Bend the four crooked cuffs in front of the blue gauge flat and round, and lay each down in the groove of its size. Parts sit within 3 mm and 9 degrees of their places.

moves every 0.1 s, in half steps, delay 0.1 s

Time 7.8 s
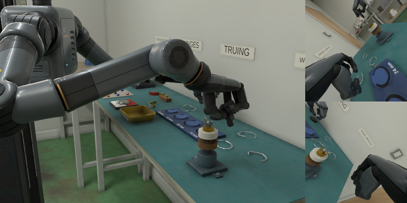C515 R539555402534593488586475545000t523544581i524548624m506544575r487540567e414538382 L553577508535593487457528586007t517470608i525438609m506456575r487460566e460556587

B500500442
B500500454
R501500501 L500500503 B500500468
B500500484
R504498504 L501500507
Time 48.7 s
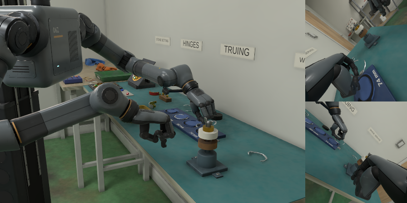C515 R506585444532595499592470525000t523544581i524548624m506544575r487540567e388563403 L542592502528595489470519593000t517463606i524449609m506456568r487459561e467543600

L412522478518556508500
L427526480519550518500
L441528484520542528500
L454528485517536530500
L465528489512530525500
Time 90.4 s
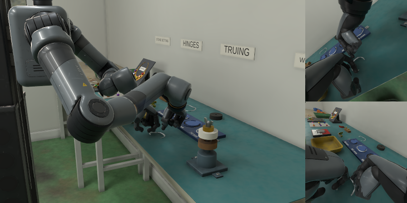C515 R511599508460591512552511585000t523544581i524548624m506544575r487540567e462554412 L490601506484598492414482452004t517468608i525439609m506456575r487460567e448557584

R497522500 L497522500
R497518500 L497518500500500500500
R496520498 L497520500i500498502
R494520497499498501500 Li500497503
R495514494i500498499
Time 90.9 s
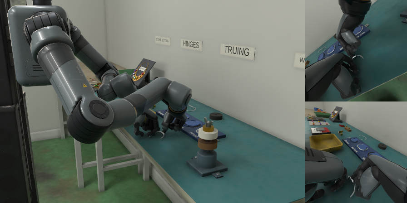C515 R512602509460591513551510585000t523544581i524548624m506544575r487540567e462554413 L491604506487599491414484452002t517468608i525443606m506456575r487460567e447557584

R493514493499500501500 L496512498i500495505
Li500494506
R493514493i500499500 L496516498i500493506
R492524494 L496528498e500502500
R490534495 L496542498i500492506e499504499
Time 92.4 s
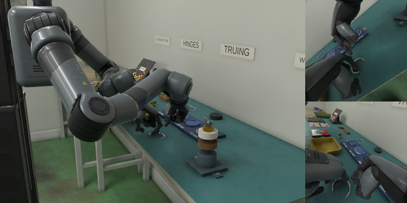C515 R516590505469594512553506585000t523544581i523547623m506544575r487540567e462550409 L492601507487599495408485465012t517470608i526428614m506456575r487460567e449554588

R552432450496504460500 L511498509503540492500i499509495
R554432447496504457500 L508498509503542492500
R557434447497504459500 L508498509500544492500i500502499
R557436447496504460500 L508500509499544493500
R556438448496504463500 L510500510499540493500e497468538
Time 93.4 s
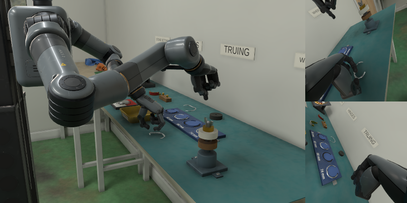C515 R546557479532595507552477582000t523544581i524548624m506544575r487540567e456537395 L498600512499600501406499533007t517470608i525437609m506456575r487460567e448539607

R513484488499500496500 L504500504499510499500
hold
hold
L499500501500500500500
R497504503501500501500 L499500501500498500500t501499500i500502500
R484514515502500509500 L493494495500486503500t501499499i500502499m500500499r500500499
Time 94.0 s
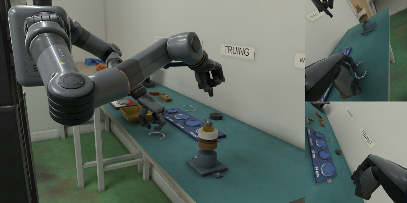C515 R548555477533594506552476582000t523544581i524548624m506544575r487540567e456536395 L498600513500600500407500537007t517470608i525437609m506456575r487460567e448538608

R468528527504500516500 L488488487503472506500t501494497i499507497m500500497r500500497
R450540541504500513500 L485484484502458509500t500500499i500501499m500499500r500500499
R434550550503502506500 L485482484502448511500t500495498i499505498m500500499r500500499e517528454
R427554557503502503500 L484484485501442513500t499502502i500497502m500500502r500500502e518530448
R427552557501502504500 L485484487500442511500m500500501e511534447
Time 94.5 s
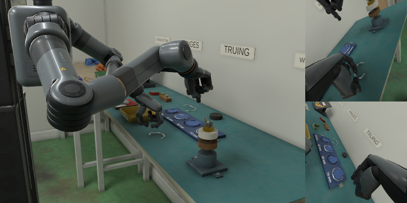C515 R535565488525596509554478581000t523544581i524548624m506544575r487540567e452544398 L494596509492600500400492502000t518466606i525443607m506456574r487460565e451545598

R440546550501500521500 L485486490500448511500e505532449
R456536541503498541500 L486488491498456510500t500501500e502528455
R475528529505498553500 L488488490498464507500e501522463
R484522521506496557500 L490490490500474506500
R485518516506496557500 L495494494500486503500
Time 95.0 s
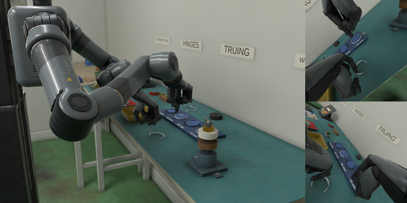C515 R521576499493599512559494581000t523544581i524548624m506544575r487540567e459547404 L490592506485599493409484461004t517468607i525439609m506456575r487460567e452552587

R482520519506496554500 L497498497
R473532527504498537500
R465542530501500516500
R468544524
R478538515500500500500
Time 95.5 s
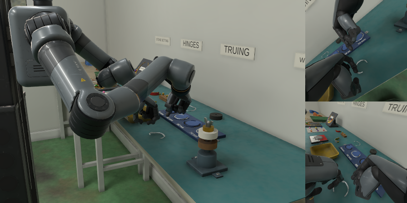C515 R513585505461591514556511582000t523544581i524548624m506544575r487540567e462551409 L490592506485599493411483457004t517468607i525439609m506456575r487460567e452552586

R490522507
hold
hold
R500500500
R500504500 L499502501
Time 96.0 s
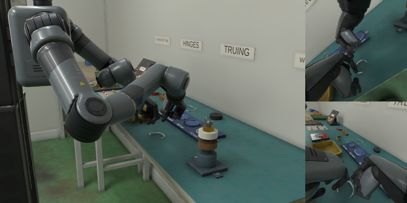C515 R511589507461591515556511582000t523544581i524548624m506544575r487540567e461552410 L490592506485599493411483458004t517468607i525439609m506456575r487460567e452552586

R501522499 L500522503
R501540499500502500500 L501542501
R501546499 L501546501500502500500
R500542500 L501542501
R499532501 L500534503
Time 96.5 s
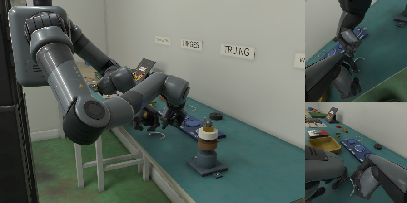C515 R511598507461591515557511581000t523544581i524548624m506544575r487540567e459554411 L490601506484599493411483458004t517468607i525439609m506456575r487460567e449554587

R499524501 L499524501
R500516500 L500518500
R496518498i500499500 L497518500
L496516498
R495516494 Li500496504
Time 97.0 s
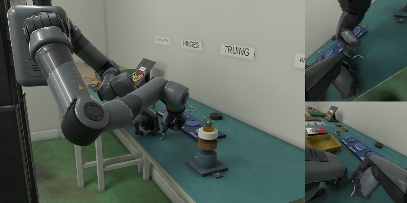C515 R512601507461591516557510581000t523544581i523546623m506544575r487540567e459555412 L491604506486599492411484458003t517468607i525442606m506456575r487460567e449555587

hold
R493514495500500503500 Li500495505
Ri500498499 Li500494506
R493508495499500501500i500497499 Li500493506
Li500492507
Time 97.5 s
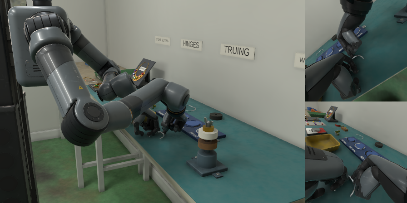C515 R512601507461591516558510581000t523544581i524550625m506544575r487540567e458555412 L491604506486599492411484458003t517468607i525442606m506456575r487460567e448555587

R494512497 L496518498
R492526500i500495498 L496532498i500491507e499500499
R489538500i500495498 L493546498e497504497
R487540495i500496499 L492546497i501489509
R486536491i500496499 L492538497i501487511
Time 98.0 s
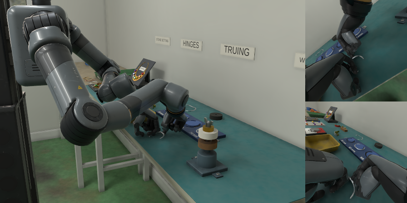C515 R512602509463591517558508581000t523544581i523544623m506544575r487540567e458556412 L491605506489599491410486458002t517468607i525444603m506456575r487460567e449554587

R490518490i500498499 L492516497i501485512
R496496490i500501500 L494494497i501483513
R497484494 L499484499
R499470496i500496499 L503480500501502504500t500502500i501484507
R507454490499500493500i500496499 L505488506501512501500
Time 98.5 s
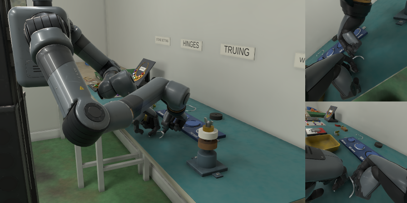C515 R512599507461591516558511581000t523544581i523546623m506544575r487540567e459555411 L490601506485599492410483459009t517469607i526430616m506456575r487460567e449554587

R522442482498500483500i500498500 L510494510503526497500i500501497
R540432466496502469500i500501500 L512496510502536493500i499509494e510468534
R556422451493502457500 L512498510502542493500i499510494e508464541
R563420442493502452500i500502501 L511500509502548490500e503464544
R566422439493504452500 L511500509500550489500i500503498
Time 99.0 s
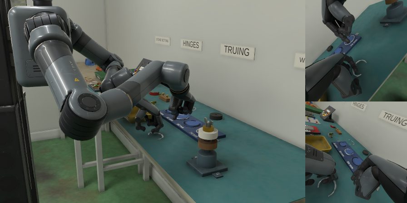C515 R525579496491599512560496580000t523544581i523547624m506544575r487540567e458546403 L494600509490599499401490492008t517470607i525436610m506456575r487460567e451546596

R567424440495504453500i500499500e483474472 L512500510499550490500
R566428442496502457500i500499500 L511500512499546493500
R560436447496502466500 L510498510499542493500
R553444454497502473500 L510498507498536491500
R542454463498502480500 L511500509497530494500
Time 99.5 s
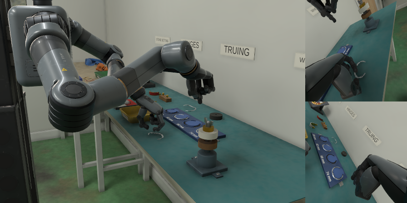C515 R543560481528596508556477579000t523544581i524548624m506544575r487540567e455539396 L497600511498600501406498534007t517470607i525437609m506456575r487460567e449538606

R532466473498502486500 L510502510497522497500
R518480487 L505500506499512499500
hold
hold
hold
hold
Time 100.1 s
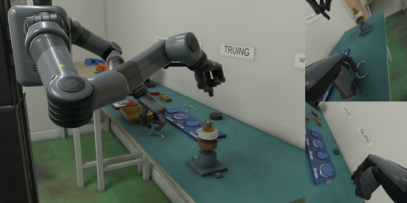C515 R548555478534594507555475579000t523544581i524548624m506544575r487540567e456537396 L498600513500600500410500544007t517470607i525437609m506456575r487460567e449536609

R484516512501500510500 L493494495500488503500t500499500i500502500
R465530524504502519500 L485488490501474504500i500502499e511510482
R448540535505506514500 L481484488502464509500t501493498i499507497m500500498r500500498
R436548543505512509500 L481482488502456511500t500501500i500500501m500501500r500500499
R426554549504514504500 L481484488502452511500t501496498i500504498m500500499r500500499
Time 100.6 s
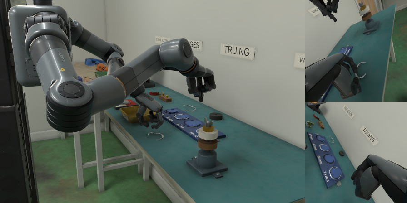C515 R537564485524597508562478576000t523544581i524548624m506544575r487540567e453543397 L494597510494600500402494519001t518467606i525442607m506456574r487460566e451539604

R424554551504514504500 L482484489502452511500t500502501i500497501m500500501r500500501
R437544544508510520500 L483486491501458513500i500498501
R453536535510506540500 L486486491500464511500e510518469
R471530524511502550500 L486488491500472508500
R482524516512500554500 L489490491500480506500
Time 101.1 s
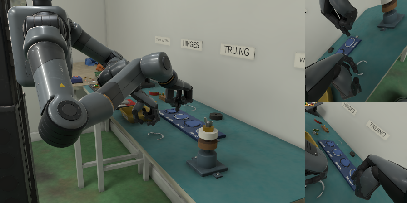C515 R521576496500599514572491569000t523544581i524548624m506544575r487540567e450552403 L490593508484599497403484482004t518468607i525439609m506456575r487460567e453546594

R484520515512500554500 L492494494500488503500
R480522516512498551500 L496498498
R471532522509498533500
R465540527504500513500
R468542521
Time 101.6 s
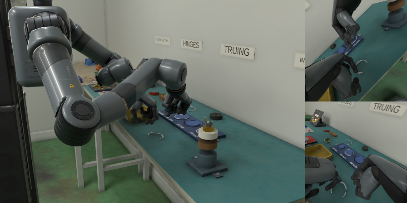C515 R513584502464591522572511569000t523544581i524548624m506544575r487540567e454554407 L489592507483598496404482477004t518468607i525439609m506456575r487460567e453547592

R480536513500500500500
R491524505
hold
hold
hold
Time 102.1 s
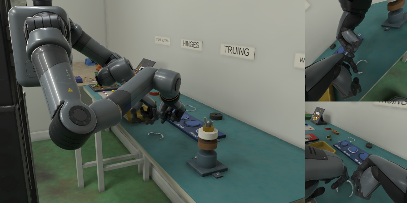C515 R510589503464591522572511569000t523544581i524548624m506544575r487540567e452556408 L489592507483598496404482477004t518468607i525439609m506456575r487460567e453547592

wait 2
R500522500500502500500 L501522501
R499544501 L501544501
R499548501500502500500 L500548503500502500500
R499542501 L499542501
R499534501 L499534501
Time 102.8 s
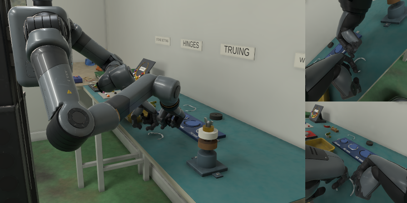C515 R510597504464591523572511568000t523544581i524548624m506544575r487540567e450558409 L489600507483598496404482478004t518468607i525439609m506456575r487460567e451549593

R499524501 L500524500e499500499
R499518499e490508507 L500518500
R496520498 L497518500
L497518500i500497503
Li500496504
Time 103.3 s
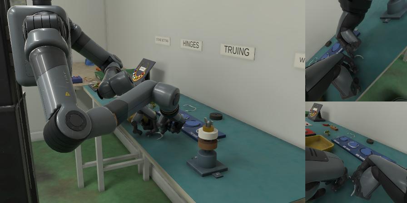C515 R510600504465591524573510568000t523544581i523547624m506544575r487540567e449559410 L489604507484599495404484478003t518468607i525442606m506456575r487460567e451549593

R493518495
Li501494506
Li501493506
R492514497 L494516500i501491507
R490528498i500496499 L494532500i501491507
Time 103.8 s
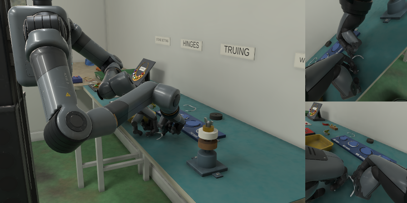C515 R510601504466591524573510568000t523544581i524550625m506544575r487540567e448559410 L489604507485599495404484478002t518468607i525443606m506456575r487460567e451550593

R487542501 L493550498i501490507
R485544498i500497499 L490550498i501488509
R485540495 L489542500i501486511
R506504497500500503500 L506502497501500501500i501484513
Li501482513
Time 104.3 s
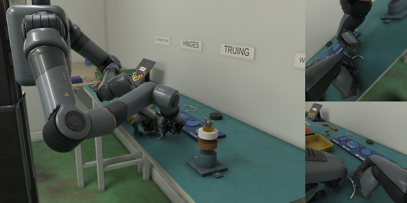C515 R511602505467591525573508568000t523544581i523546623m506544575r487540567e449560411 L490605507487599494404486477002t518469607i525445604m506456575r487460567e450550593

L506510500i502482510
hold
Ri500499500 Li501486507
Ri500499500
R501502501500500500500 L500516503t500501500i501486506
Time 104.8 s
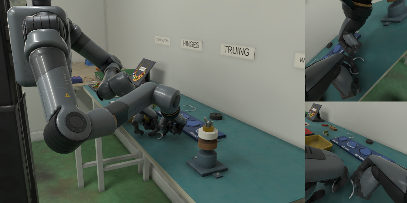C515 R512602505467591525573508568000t523544581i523547624m506544575r487540567e448560411 L491603506488599494403487478005t517469607i525438610m506456575r487460567e450550592

R500498500 L498512504
R500482500 L501494504t500501500
R503456500 L503468503i501492502
R501456501 L501462501i500496500
R500478500 L500478500i499508495
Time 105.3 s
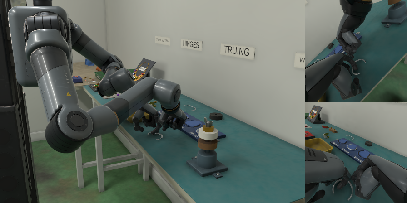C515 R512595505467591525573508567000t523544581i523546624m506544575r487540567e450558410 L491598507487599495404486477012t517470607i526426614m506456575r487460567e451549593

R499494499 Li499511495
hold
L500500500
Li500502499
hold
hold
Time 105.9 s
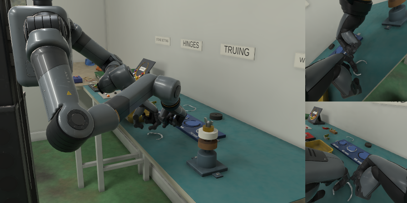C515 R512594505467591525573508568000t523544581i523546624m506544575r487540567e450558409 L491597507487599495404486477006t517470607i525437609m506456575r487460567e451549593

hold
R492512494497502503500 L490508504500502506500t500502500e501494504
R483524491496504504500 L481516506501506510500t501497499i500504498m500500499r500500499
R486530494 L486522505502504509500t500499500i500502500m500500501r500500501
R492530497499502501500 L493524501t500497499i500503499m500500499r500500499
R497524497 L497516500501502501500t501492497i500507497m500500497r500500497
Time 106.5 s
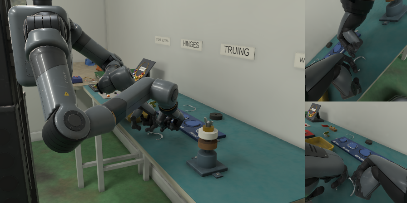C515 R509599503466591524574511566000t523544581i523546624m506544575r487540567e447559409 L488601508481598496404481480004t518469607i525440608m506456575r487460567e451549594

R499514501 Lt500499500i500501500m500499500r500499500
R499514501 Lt499502501i500496502m500500501r500500501
R499516501 Lt499504502i500494503m500500502r500500502
Li500494503
Ri500504502
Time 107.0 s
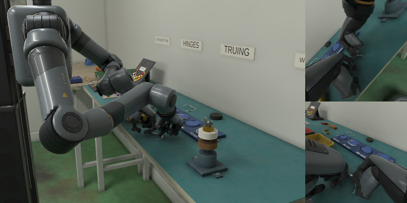C515 R508602504466591524575511566000t523544581i523542622m506544575r487540567e446559409 L487602508481598497404481480003t517468607i525440608m506456575r487460566e451549594

Ri500505502
Ri501507503 Li500496502
Ri501508503 Li500496502
Ri501509503
Ri501510503 Li500497502
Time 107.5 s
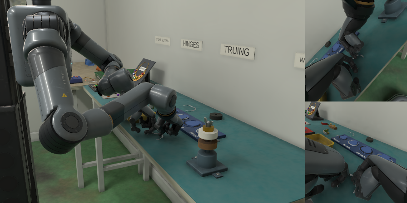C515 R508602503466591524575511566000t523543581i523543622m506544575r487540567e446559409 L487602508482598497404481480004t517468607i525439609m506456575r487460567e451549594

R501504501 L501500501
R501496501i501509503 L500494500i500498502
R503488503i501509503 L500486500
R501480501i501508502 L500478500i500502499
R500478500505492490500i500501500 L500484500
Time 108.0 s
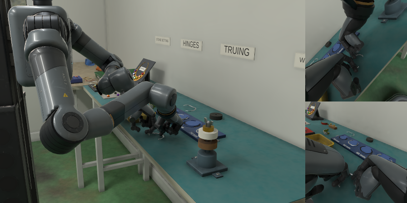C515 R508600504465591524575511566000t523544581i524550625m506544575r487540567e447559409 L487600508481598497404481480006t517468607i525436611m506456575r487460567e451548594

R500484500512482481500i500497499 L501492499
R500490497518474475500 L503496497i500501499
R500490497524468470500 L503498497
R501490499528468471500i500499500 L503498497500498500500
R500492497525470477500
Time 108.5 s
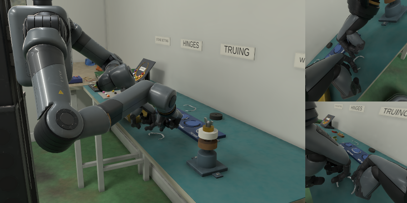C515 R509596504479592532558486580000t523544581i524548624m506544575r487540567e444555403 L488598507481598497404481480004t517468607i525439609m506456575r487460567e451548593

R503492497522476482500 L501498499
R501494499519482488500
R501496499510490493500
R500498500503496497500
hold
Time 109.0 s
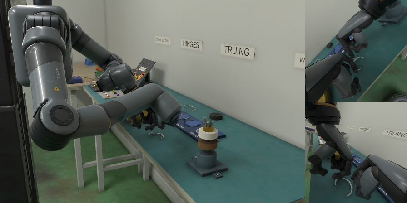C515 R510595503484589543541466585000t523544581i524547624m506544575r487540567e444554402 L488597507481598497404481479004t517468607i525439609m506456575r487460567e452548593

hold
R503512503 L503504497500490500500
R507524507 L505510493499480499500
R505528506 L505516493499484499500
R503524503 L501518499501492499500
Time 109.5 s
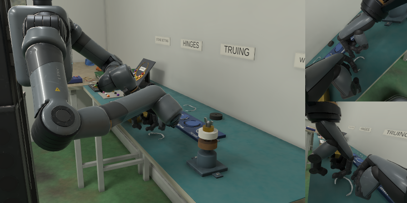C515 R510598504484589543541466585000t523544581i524547624m506544575r487540567e444555404 L489599506482598495406481471004t517468607i525439609m506456575r487460567e451550590

R500520503499500501500 L499512501
R499514501
R499512501 L500502500
R499514501 L501504499
R499514501i500499500
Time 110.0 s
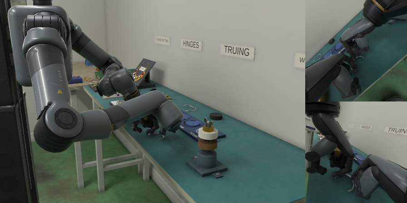C515 R511601505483589543541466585000t523544581i523547624m506544575r487540567e445556405 L489601506483598495407482469004t517468607i525439609m506456575r487460567e451551589

L501502501
R497514500
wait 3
Li500500501
L503502500
hold
hold
R497518500 L501504501
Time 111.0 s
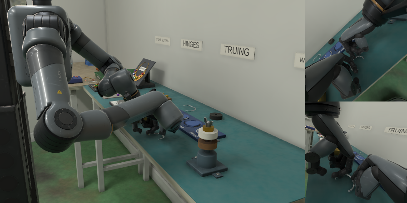C515 R511602505484589543541466585000t523544581i523547624m506544575r487540567e445556405 L489601506483598495407482469004t517468607i525440609m506456575r487460567e451551589

R497524503 L501508501
R497528503 L501516501
R496530501 L501522501i500498501
L500528500e500500500
L497530500i500495503
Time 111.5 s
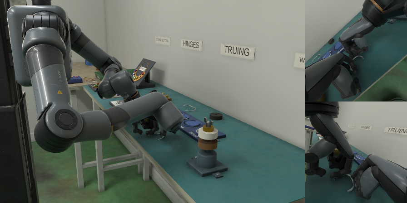C515 R511602506484588544541465585000t523544581i524550625m506544575r487540567e445557406 L489604506484599495406483469002t517468607i525442606m506456575r487460567e451551589

L497520500500500503500
Li500494505
Ri500495498 Li500493506
R493524498497498503500 Li500492507
Ri499493498 Li501491507
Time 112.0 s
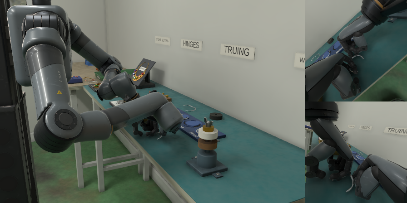C515 R511603506485588544540465584000t523544581i524550625m506544575r487540567e445557406 L490604506484599494406483469002t517468607i525443605m506456575r487460567e451551590

R493524498 Li501490508
R493522498 L499516501i501489508
R497512500i499492497 L501508501i501489509
R500498500i499491496 L503498500i501488508
R500482500i499490496 L504484502i501488508
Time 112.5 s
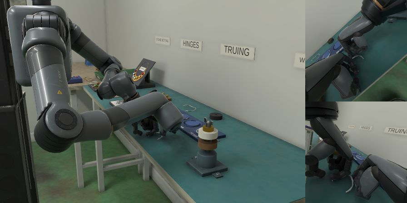C515 R511602506483589543540466585000t523544581i524548624m506544575r487540567e445557406 L489603506484598494406483469003t517468607i525440610m506456575r487460567e451551590

R503464497i499492497 L504474502t500502500i501487505
R510450490496502496500i500499500 L508478500501502499500t500508502i501487501
R522442482492506488500i500503501 L514488501503504494500t500508500i500497496
R539432469487512480500i500503501 L517494501503504492500i500503495
R557424456481518474500 L517496501502506490500
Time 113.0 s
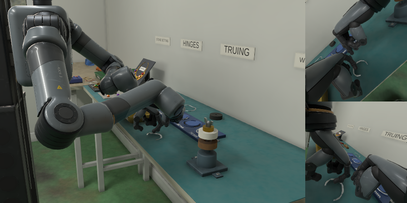C515 R517588501493592538542468585000t523543581i523547624m506544575r487540567e447551401 L493599506486599497405486471017t517476608i526427611m506456575r487460567e453549589

R564422449478520471500 L518496502502508490500i500503498
R567422446476518471500e513474485 L518496502503508489500i500502499
R570424446477518472500 L515496502503506489500
R569428447478516474500 L515496502502506490500
R563434453481514479500 L515498502500506492500
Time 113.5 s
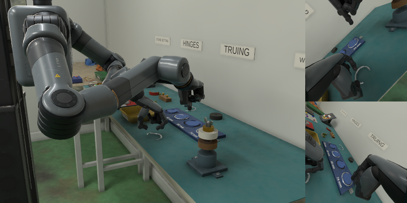C515 R536567486524596516549474583000t523543581i523547624m506544575r487540567e451543397 L498598507496600500403496477016t517476607i526431609m506456575r487460567e454547591

R554442458485512484500 L515498502502504493500e508488503
R544454468489508488500 L515498502502504493500
R532466476493504493500 L513498502
R516482488 L507498502500502497500
R504494496
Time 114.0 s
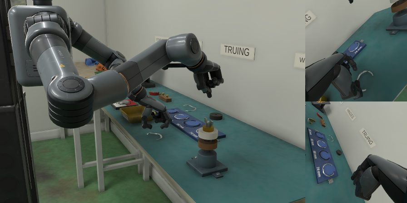C515 R547555478533594506552476582000t523543581i523547624m506544575r487540567e456537396 L502597507501600501402501480016t517476607i526431609m506456575r487460567e455545591

hold
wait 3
R499502501 L499500499
hold
hold
hold
